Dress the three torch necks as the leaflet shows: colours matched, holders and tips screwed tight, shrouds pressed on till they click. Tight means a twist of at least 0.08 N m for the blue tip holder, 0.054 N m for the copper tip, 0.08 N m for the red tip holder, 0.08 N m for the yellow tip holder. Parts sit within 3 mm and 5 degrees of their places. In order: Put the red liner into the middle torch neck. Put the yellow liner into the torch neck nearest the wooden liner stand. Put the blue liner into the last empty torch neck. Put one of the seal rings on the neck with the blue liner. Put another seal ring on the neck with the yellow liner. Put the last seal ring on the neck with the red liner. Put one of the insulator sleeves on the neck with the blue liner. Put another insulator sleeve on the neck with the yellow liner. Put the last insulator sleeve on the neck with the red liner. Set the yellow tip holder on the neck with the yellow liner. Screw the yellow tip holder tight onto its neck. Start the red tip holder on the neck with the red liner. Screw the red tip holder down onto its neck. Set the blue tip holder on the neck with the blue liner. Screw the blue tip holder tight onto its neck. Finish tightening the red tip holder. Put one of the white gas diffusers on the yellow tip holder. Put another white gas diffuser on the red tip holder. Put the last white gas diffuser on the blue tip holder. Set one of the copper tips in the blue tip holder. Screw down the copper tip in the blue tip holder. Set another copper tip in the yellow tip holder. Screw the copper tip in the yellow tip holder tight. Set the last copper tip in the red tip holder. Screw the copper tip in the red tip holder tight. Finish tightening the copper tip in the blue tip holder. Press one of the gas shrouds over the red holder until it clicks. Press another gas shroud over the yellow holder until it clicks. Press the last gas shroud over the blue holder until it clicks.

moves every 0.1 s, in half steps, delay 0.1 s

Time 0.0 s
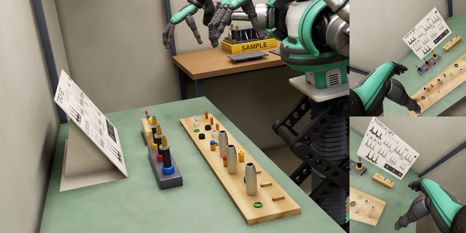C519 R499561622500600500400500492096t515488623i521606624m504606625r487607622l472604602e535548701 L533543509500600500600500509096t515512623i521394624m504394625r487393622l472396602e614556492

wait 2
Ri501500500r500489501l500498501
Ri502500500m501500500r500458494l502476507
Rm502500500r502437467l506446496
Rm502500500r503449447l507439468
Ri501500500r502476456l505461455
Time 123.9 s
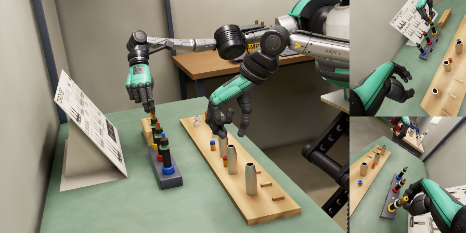C519 R468595550505600494497494400003t515537624i524561626m506550625r490543556l478542551e539563607 L520586462500600500595500470024t515473624i524434626m507435626r490460566l479461559e621558431

R501500496
R505500498
R506500500
R505500504
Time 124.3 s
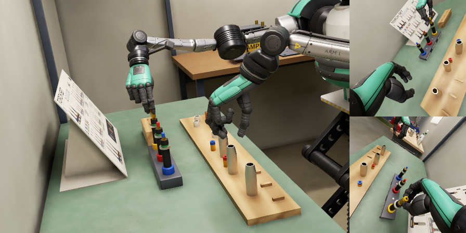C519 R469595549505600494497494400003t515537624i524561626m506550625r490543556l478542551e539563607 L520586462500600500595500470024t515473624i524434626m507435626r490460566l479461559e621558431

R502502507
R498502506
R497502503
R498502499i499491497
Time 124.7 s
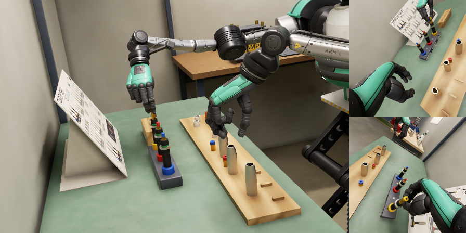C519 R469596550505600494497494400003t515537624i524562626m506550625r490543556l478542551e539564608 L521586462500600500595500470024t515473624i524434626m507435626r490460566l479461559e621558431

R499504497i499492497
Rt502508497
Rt502509497i498492497m500499500
Rt502510496i498491497
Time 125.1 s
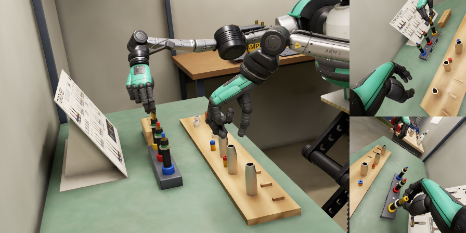C519 R469596550505600494497494400003t516537624i524561625m506550625r490543556l478542551e539563608 L521586462500600500595500470024t515473624i524434626m507435626r490460566l479461559e621558431

Rm500499499
hold
hold
R500494500
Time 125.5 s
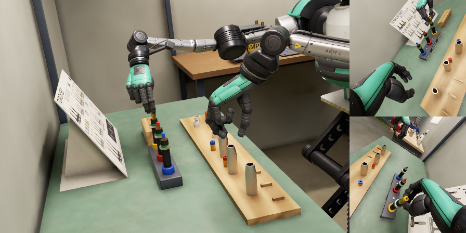C519 R469596550505600494497494400002t515538623i524561625m506549624r490543556l478542551e539563608 L521586462500600500595500470024t515473624i524434626m507435626r490460566l479461559e621558431

R500484500
R501478498t503508498m500501501
R501478498t503506499i498492498
R500486500
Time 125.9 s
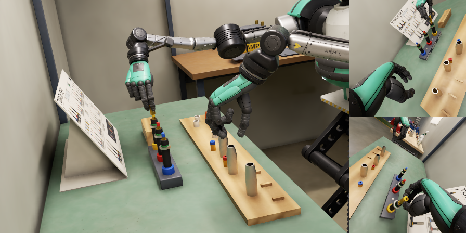C519 R469593549505600494497494400003t515537623i524561625m506550625r490543556l478542551e538562608 L520586462500600500595500470024t515473624i524434626m507435626r490460566l479461559e621558431

hold
R502498501
hold
hold
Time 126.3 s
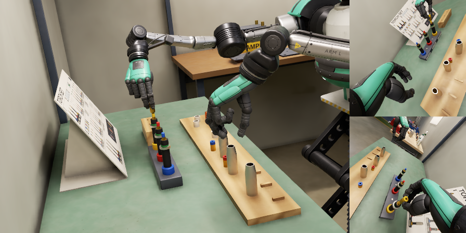C519 R469592550505600494497494400004t516537624i524561626m506550625r490543556l478542551e538561607 L520586462500600500595500470024t515473624i524434626m507435626r490460566l479461559e621558431

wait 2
R501500498501500498500
R501504498
R500510500
R499514502
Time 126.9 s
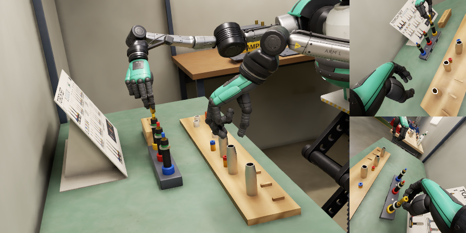C519 R469592549506600494497494400004t516537624i524561626m506550625r490543556l478542551e538561606 L520586462500600500595500470024t515473624i524434626m507435626r490460566l479461559e621558431

R499514502
R500510500
R500506500
R500502500
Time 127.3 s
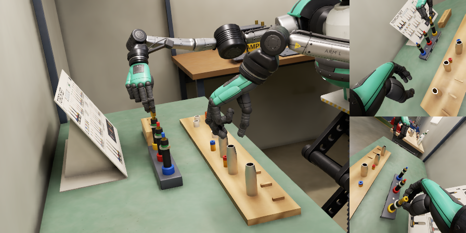C519 R469595549506600494497494400004t516537624i524561626m506550625r490543556l478542551e539562607 L520586462500600500595500470024t515473624i524434626m507435626r490460566l479461559e621558431

R498502499
hold
R501500496
R505498498t501507497
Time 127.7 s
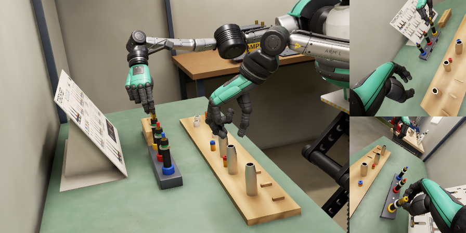C519 R468596549506600494497494400004t516537624i524561626m506550625r490543556l478542551e539562606 L520586462500600500595500470024t515473624i524434626m507435626r490460566l479461559e621558431

R506500500t501506498i499494498m500501500r500500501l501500501
R503500503t501507498
R503500503t502508498i499494498
R499498504
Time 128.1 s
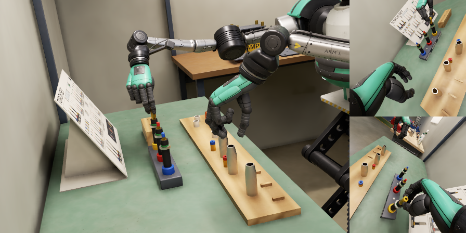C519 R469596549506600494497494400004t515536624i524561626m506550625r490543557l478542551e539564607 L520586462500600500595500470024t515473624i524434626m507435626r490460566l479461559e621558431

R497500503i499493498
R498500499
R501502498
hold
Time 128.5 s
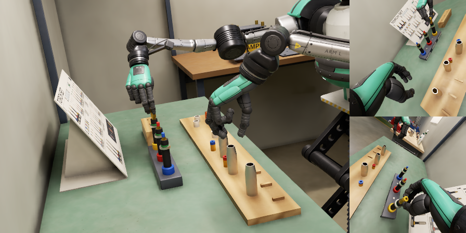C519 R469596550506600494497494400004t515537624i524562626m506551625r490543557l478542552e539563607 L520586462500600500595500470024t515473624i524434626m507435626r490460566l479461559e621558431

hold
hold
R500500500503528499500t502508497i498492497m500498499r500500499e503524544
R503500499505554498500i498491497l500500499
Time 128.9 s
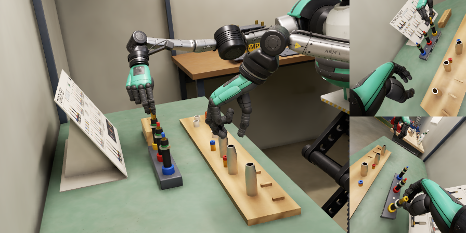C519 R468596549506600494495494400004t515537624i524561626m506551625r490543557l478542552e539563607 L520586462500600500595500470024t515473624i524434626m507435626r490460566l479461559e621558431

R504500500505568498500t502506498i499494498m500497498
R503500499505582498500m500499499
R503500497508594497500t503508498i499494498
R504500495508600497500t503510497i499493498m500499500
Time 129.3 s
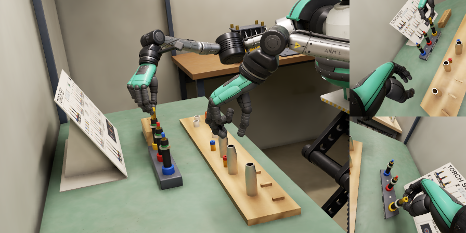C519 R469596550505600496444499417003t515536624i524560625m506549624r490543556l478542551e540571621 L520586462500600500595500470024t515473624i524434626m507435626r490460566l479461559e621558431

R504500495507602498500t503512497
R502500494506602500500t504514496i498493498m500498500
R503500493506602500500t505515495i498492497m500498499e490484460
R501500492507602498500e489480438
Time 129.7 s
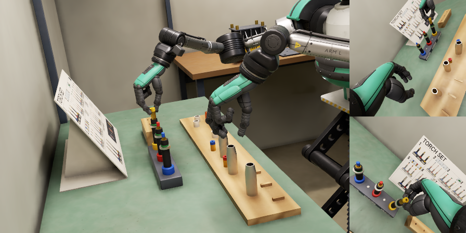C519 R470596550503600497403502475002t513536624i524559625m506548624r490543556l478542551e541571624 L521586462500600500595500470024t515473624i524434626m507435626r490460566l479461559e621558431

R501500492505602498500t507515494e489478417
R501500492506602500500e494478402
R499500491506602500500e502474392
R499498491506596500500e511468386
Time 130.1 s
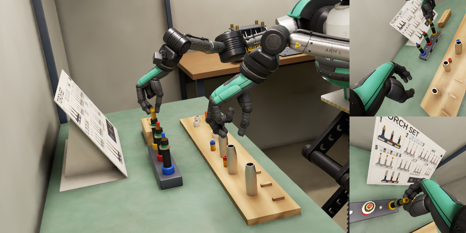C519 R470596549501600498411502546002t513536624i524558625m506547623r490543556l478542551e539568610 L521586462500600500595500470024t515473624i524434626m507435626r490460566l479461559e621558431

R499500491504588500500e520460386
R497500492504568501500t504508498i499497499m500499500e523458404
R497500492502538501500t500499500i500499500m500499500
R496500494t500498500i500501500m500501500
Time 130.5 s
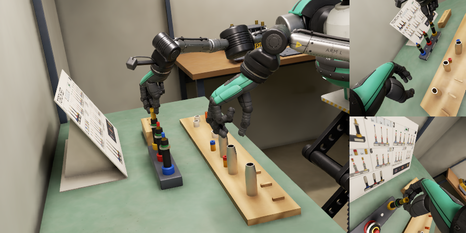C519 R471596549500600500449500586002t513536623i524559625m506547624r490543556l478542551e542561589 L521586462500600500595500470024t515473624i524434626m507435626r490460566l479461559e621558431

R495500496500498500500t500498500m500502499e498488499
R495500496500476500500t500498500i500501499m500503499
R495498496500444500500t500497500i500502499m500504500
R495498496499418497500t502495500i500506500m501512501r500500503l500499503
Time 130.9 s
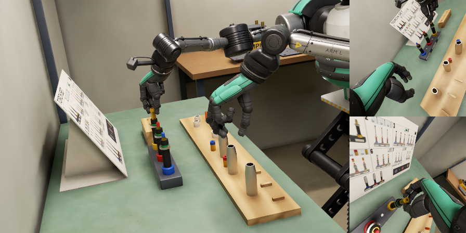C519 R471596549500600500442500581006t512533624i524561625m506549622r490543556l478542551e542559590 L521586462500600500595500470024t515473624i524434626m507435626r490460566l479461559e621558431

R495498496499404497500t502497501m501517503r500499504
R497498497498396499500t502499501i500503501m501518503r500498507l501498506e494516607
R499500497500392500500i500499501m501514503l500499504
R502500501500392500500t501501500i500497501m500501501r500500503l500500503
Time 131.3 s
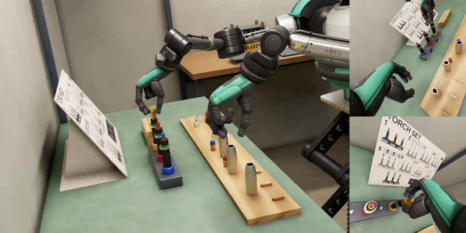C519 R470596548500600500403500525021t514530624i524566625m507566625r490541562l478540555e539564611 L520586462500600500595500470024t515473624i524434626m507435626r490460566l479461559e621558431

R503498503499394497500t501500500m500496500r500500502l500500502
R500496504499394497500r500500502
R499496504498394499500m500497500
R497498501497394501500r500500502l501500501
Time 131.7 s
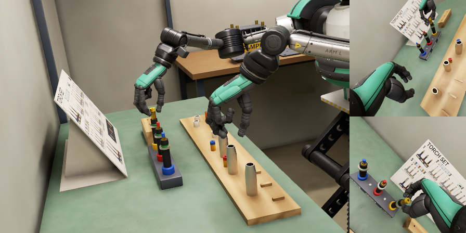C519 R470596549501600501413501451018t515530624i524563626m507564625r490541565l478539558e540567625 L521586462500600500595500470024t515473624i524434626m507435626r490460566l479461559e621558431

R497498501498394499500
R498498499496394499500t500503500i500495500m500496500l501500501
R500496500496404499500t500505500i500493500m500494500
R500498500498416499500t500505500i500493500m500494500
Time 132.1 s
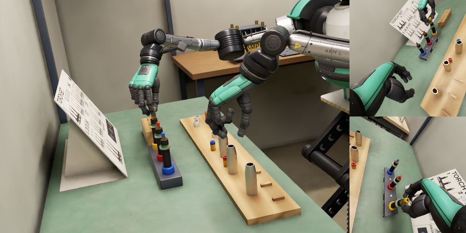C519 R470596549500600501469501405015t515531624i524561626m507562626r490541566l479539559e540568622 L520586462500600500595500470024t515473624i524434626m507435626r490460566l479461559e621558431

R500498500497436501500t500505500i500493500m500494500
R501500498499466502500t500500499i499498499
R502500501t500507498i499495498m500498498r500500499
R501500503500498500500t501512496i498494497m499497497r500500497l500500498
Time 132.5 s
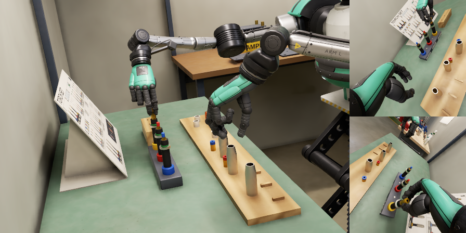C519 R470596548500600500506500400009t515532625i524556626m507556626r490541566l479539559e538562608 L520586462500600500595500470024t515473624i524434626m507435626r490460566l479461559e621558431

Rt501513496
Rm500496498r500500497l501500497
Rr500500497
R500498500502514501500i499493498r500500497l501500498
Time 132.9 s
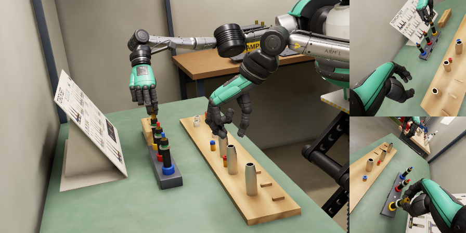C519 R470596549500600500506500400007t515535624i524557626m506557625r490541563l479539557e538562608 L520586462500600500595500470024t515473624i524434626m507435626r490460566l479461559e621558431

R500498500503544499500r500500497l500500498
R502498501500568500500e508532582
R502498501500586500500t501512496i498493497r500500497l500500498
R502500501500598500500t501513496m499495498l500501498
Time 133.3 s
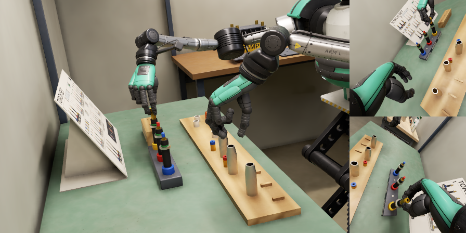C519 R470596549500600501472501404007t515535624i525556626m507557625r490540560l479539554e539566618 L520586462500600500595500470024t515473624i524434626m507435626r490460566l479461559e621558431

R501500498500604500500t502514496i498492497m499493497r500501497l500501498
R501498498498604499500l500501498
R501498498498606499500
R501500498500606500500r499501499l500501499
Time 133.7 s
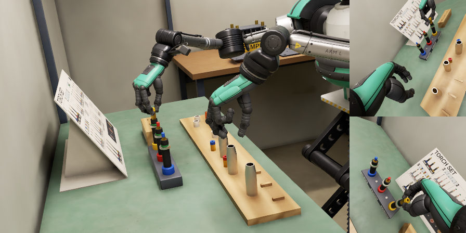C519 R470596549501600500414501448006t514535624i525556626m506557625r490541557l479541552e541568627 L521586462500600500595500470024t515473624i524434626m507435626r490460566l479461559e621558431

R501498498502606501500
R501498498503606499500e488482425
R499498497501608498500
R498498499503608499500
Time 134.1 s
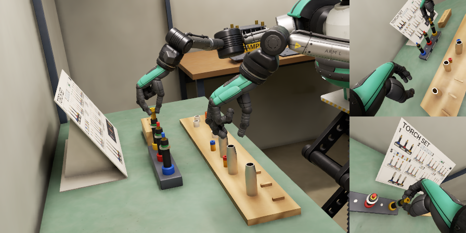C519 R470596549500600499402500522006t514535624i525555626m506557625r490542556l478541551e539566617 L520586462500600500595500470024t515473624i524434626m507435626r490460566l479461559e621558431

R500498500503600499500t504515495r500501499
R501498498503592499500
R501498498501578498500t503510497i499496499m500496499r500501500e523460393
R503500499501550498500t501502500i500499500m500499500r500499500
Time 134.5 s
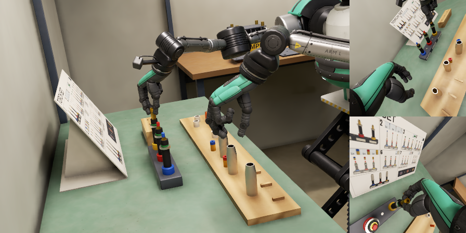C519 R470596548500600499439501579006t513535624i524554625m506558625r490543556l478542551e540562595 L520586462500600500595500470024t515473624i524434626m507435626r490460566l479461559e621558431

R502498501501522498500t500499500i500501500m500500499
R502498501501502498500t500498500i500501499m500501499e501488496
R502500501500484500500t500498499i500502499m500501499e489498528
R502500501500454500500t500497500i500503500m500502500
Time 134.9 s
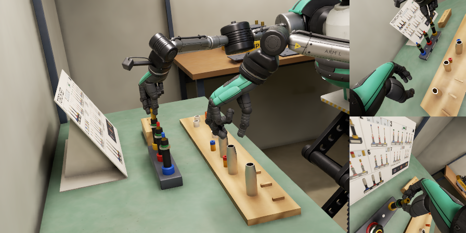C519 R470596548500600499450500587010t513533625i525556625m506559625r490542556l478542551e543557586 L520586462500600500595500470024t515473624i524434626m507435626r490460566l479461559e621558431

R502500501500426500500t501496500i500507500m500504500r500499502l500499501
R501500503500408500500t501498500i499506500m500505500r500499504l501497503e481514613
R501500503498400499500m500503500r500499507l501498505
R502500501499396497500t501501500m500501500l500499503
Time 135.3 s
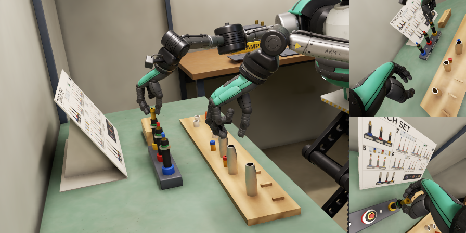C519 R470596548500600500412500548019t514530624i524562625m506564625r490540559l479539553e539560604 L520586462500600500595500470024t515473624i524434626m507435626r490460566l479461559e621558431

R502498501499394497500m500499500r500500504l500500502
R502496501498394499500r500500502l500500502
R499498502497394501500r500500502
R499498502496394499500r500500502
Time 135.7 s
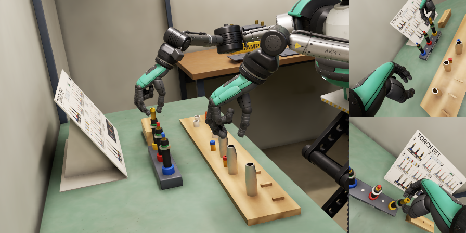C519 R470596549501600501403501474018t515530624i524563625m506564625r490540564l478539557e539563623 L520586462500600500595500470024t515473624i524434626m507435626r490460566l479461559e621558431

R497498501496394499500l501500502
R497498501498394499500r500500501
R497498501497396501500t500501500i500499500m500499500l500500502
R498498499496404500500t500505500i500496500m500495500l500500501
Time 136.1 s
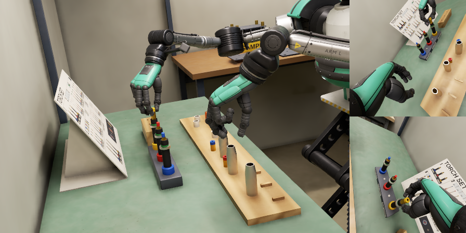C519 R470596549500600502448502415018t515530624i524563625m506563625r490540566l479539559e540566626 L520586462500600500595500470024t515473624i524434626m507435626r490460566l479461559e621558431

R498498499498414499500
R498498499498426499500t500505500i500496500m500495500
R501500498500456500500t500504500i500499500m500495500
R503500499500484500500t500499500i500501500m500495500
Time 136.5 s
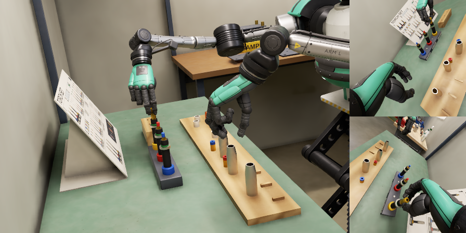C519 R470596549501600500503500400010t515534625i524560625m506558625r490540566l479539559e538562611 L520586462500600500595500470024t515473624i524434626m507435626r490460566l479461559e621558431

Rt501506498i499498499m500499499
Rt501511497i499496499m500498498r500500498l500501498
R499500502502508501500t501514495i499494498m500497497r500500497l501500497
R500500500502534501500t501508498i500497500m500498499l501500497
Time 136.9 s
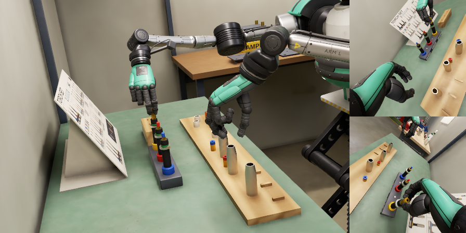C519 R470596549501600501505501400008t515535624i523559625m506558625r490540565l479539558e538560608 L520586462500600500595500470024t515473624i524434626m507435626r490460566l479461559e621558431

R501500498500560500500t500508497i499496499m500497498r500500497l501501498
R502500501499578502500t501511497i499496499m500496499r500500497l501500498
R502500501499590502500t502512496i499495498m500495498l500500498
R503500499500600500500t503513496r500500497l500500498
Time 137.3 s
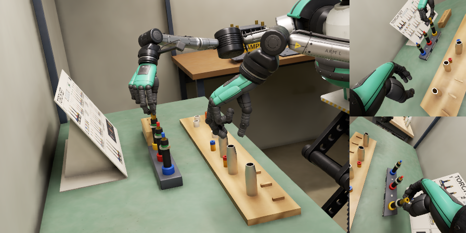C519 R470596549500600501461501408007t514536624i524559625m506558625r490540561l479540555e539566621 L520586462500600500595500470024t515473624i524434626m507435626r490460566l479461559e621558431

R501502498500604500500t503513496i499493498m499494497l500500498
R501502498500606500500r500501497l500501498
R501502498500606500500l500501498
R499502497500606500500r500501498
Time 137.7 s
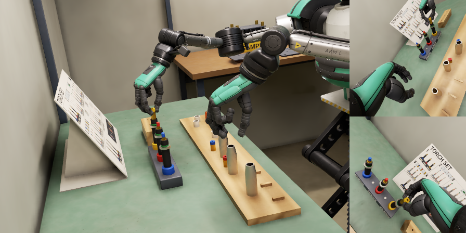C519 R470596549500600500409500458006t514536624i524558625m506557624r490540558l479540553e541567627 L521586462500600500595500470024t515473624i524434626m507435626r490460566l479461559e621558431

R499502497503606499500
R499502497503608499500m500496499r499501499l500501499
R499502497503608499500
R499502497503604499500
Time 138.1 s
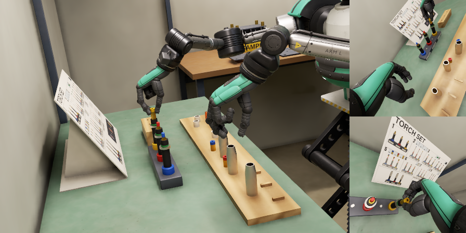C519 R470596549500600499406500533006t513536624i524557625m506556625r490541557l478541551e539565614 L521586462500600500595500470024t515473624i524434626m507435626r490460566l479461559e621558431

R498502499503596499500t505514495m500496498r500502499
R498502499503586499500t505512496i499496498r500501499e520462384
R498502499503562499500t502505498i499498499m500498499
R500502500501532498500t500499500i500501500m500501500r500499501
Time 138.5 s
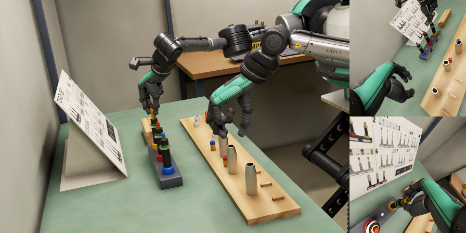C519 R470596548500600500445500583006t513535624i524557625m506557625r490543556l478542551e541560592 L521586462500600500595500470024t515473624i524434626m507435626r490460566l479461559e621558431

Ri500501500m500501500e506486485
R500500500500494500500t501498500i500502500m500502500
R500500500500466500500t501498500i500503500m500502500
R500500500501438498500t501497500i500504500m500504500
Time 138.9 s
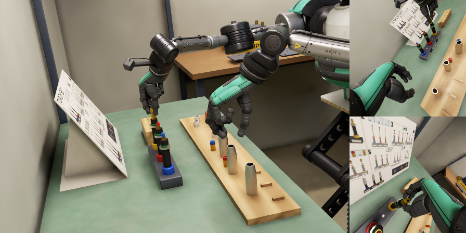C519 R470596548500600500448500585011t513533624i524559625m506559625r490542557l478542551e542557587 L520586462500600500595500470024t515473624i524434626m507435626r490460566l479461559e621558431

R501500503501418498500t500497500m500503500e479516606
R501500503498406499500m500503500l500500501
R503500503498398499500t501499500r500500502l500499501
R502500501498394499500i500501500r500499506l501498505
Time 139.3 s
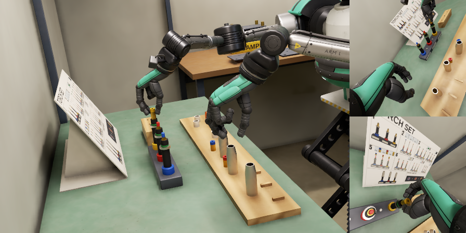C519 R470597549500600501408500540017t513530624i524562625m506563625r490542557l478542551e538561607 L520586462500600500595500470024t515473624i524434626m507435626r490460566l479461559e621558431

R502498501498394499500t502500500l500499503
R499498502498394499500m501500500l501498504
R499498502498394499500r500500502l501498503
R499498502498394499500r500500502
